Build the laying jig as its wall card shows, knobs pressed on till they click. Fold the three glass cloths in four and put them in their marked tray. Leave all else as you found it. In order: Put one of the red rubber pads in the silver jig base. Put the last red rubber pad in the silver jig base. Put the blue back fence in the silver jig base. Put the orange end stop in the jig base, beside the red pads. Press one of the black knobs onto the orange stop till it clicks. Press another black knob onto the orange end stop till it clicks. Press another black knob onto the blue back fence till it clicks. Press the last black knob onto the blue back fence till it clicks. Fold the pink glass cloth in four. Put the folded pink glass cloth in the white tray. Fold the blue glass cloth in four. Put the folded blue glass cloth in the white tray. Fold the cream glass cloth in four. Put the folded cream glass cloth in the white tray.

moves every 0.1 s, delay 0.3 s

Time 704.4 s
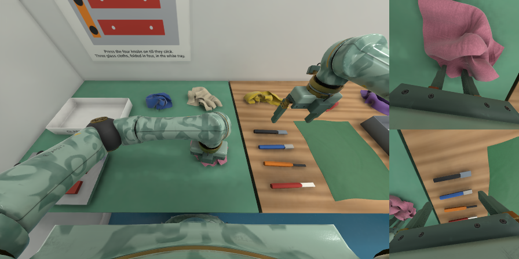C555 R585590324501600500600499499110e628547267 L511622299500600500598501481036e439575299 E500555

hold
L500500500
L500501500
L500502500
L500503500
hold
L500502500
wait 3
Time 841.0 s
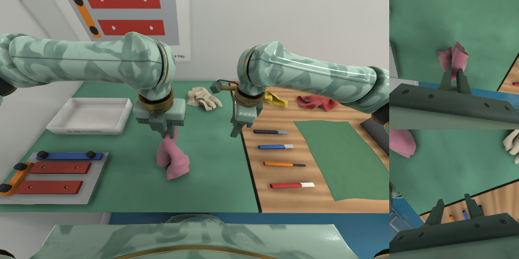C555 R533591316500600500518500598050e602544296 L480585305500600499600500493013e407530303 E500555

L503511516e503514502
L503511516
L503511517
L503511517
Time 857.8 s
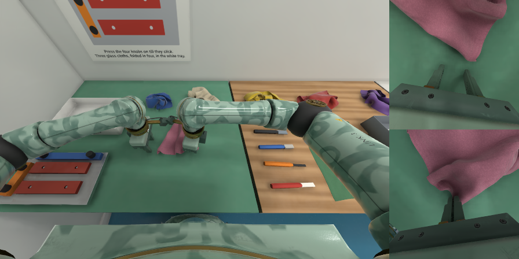C555 R499621311500600499522500598002e570563304 L452623317500600504500504400046e388568282 E500555

hold
L500497499
L500495498499501500500
L500492497498501500500
L500490497497500501500
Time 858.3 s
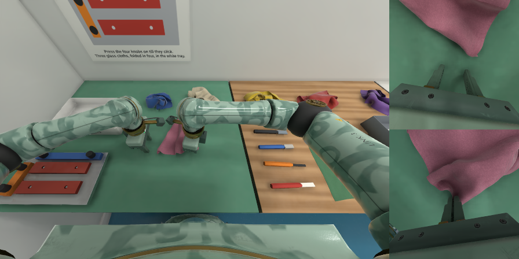C555 R499621311500600499522500598002e570563304 L450623317500600504500504400046e386568280 E500555

L501488496
L502489496499500500500
L501491495
L501493497
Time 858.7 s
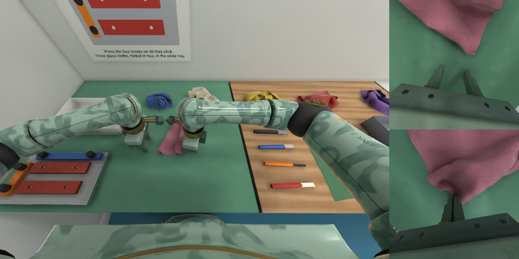C555 R499621311500600499522500598002e570563304 L450620316500600501499501400046e386566281 E500555

L500496498
hold
L500500499
hold
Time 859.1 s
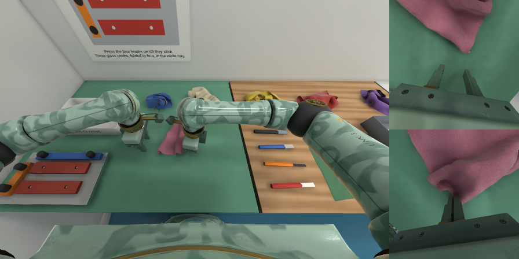C555 R499621311500600500522500598002e570563304 L451616314500600501499501400046e386563282 E500555

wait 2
L505499499500500500510
L510499498
L516500498
L521500497
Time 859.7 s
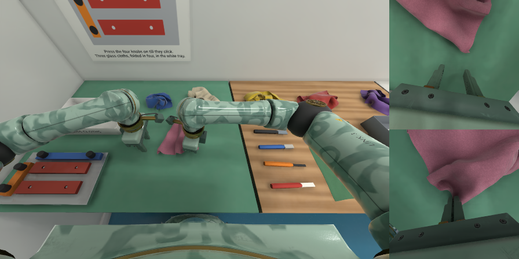C555 R499621311500600499522500598002e570563304 L451616314500600500499500400046e386563282 E500555

L523500497
L522501497
L517503498
L512504499
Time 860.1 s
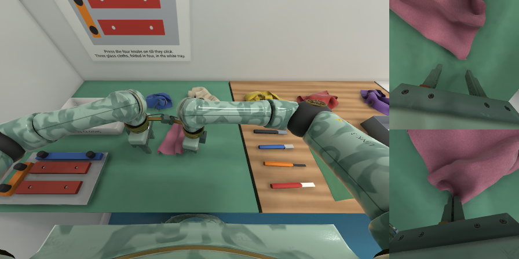C555 R499621311500600499522500598002e570563304 L457616313500600500499500400056e390564286 E500555

hold
hold
hold
hold
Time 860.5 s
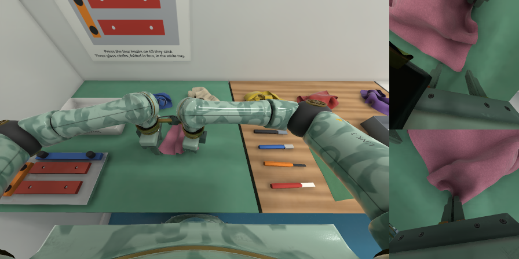C555 R499621311500600500522500598002e570563304 L464617313499600500499500400056e396565290 E500555

hold
L500502499
L500505499
L500508499
L501510499
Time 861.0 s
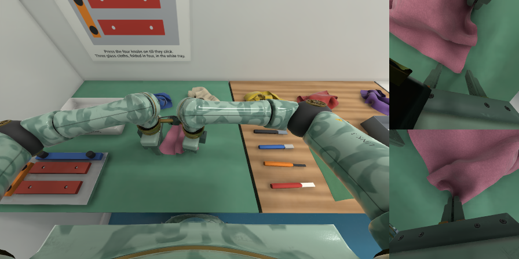C555 R499621311500600499522500598002e570563304 L464618313500600500499500400056e396565290 E500555

L500509499
L500506499
L500503499
hold
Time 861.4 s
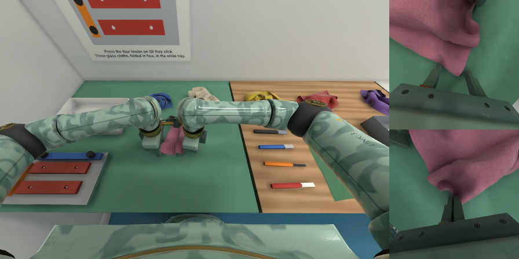C555 R499621311500600499522500598002e570563304 L465621313500600500499500400056e396567289 E500555

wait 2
L500500499
hold
L500501500
L500502500
hold
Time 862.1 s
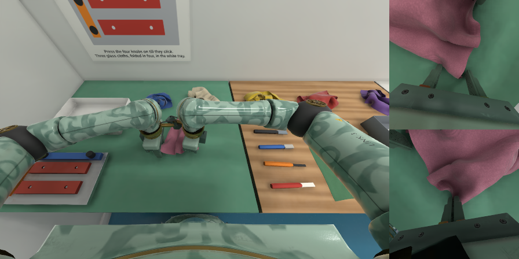C555 R499621311500600499522500598002e570563304 L465623312500600500499500400056e396569288 E500555

L500502499
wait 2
L500502499500500500497
L500501499499500500496
hold
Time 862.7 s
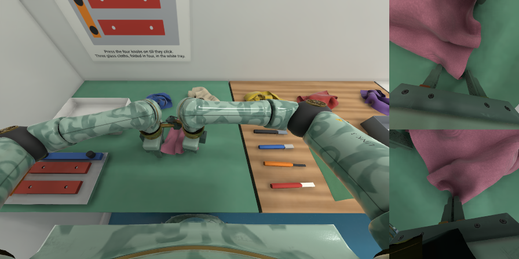C555 R499621311500600500522500598002e570563304 L465623312500600501499501400056e396569288 E500555

R500499499 L500501499499500500497
hold
L500501498500500500497
hold
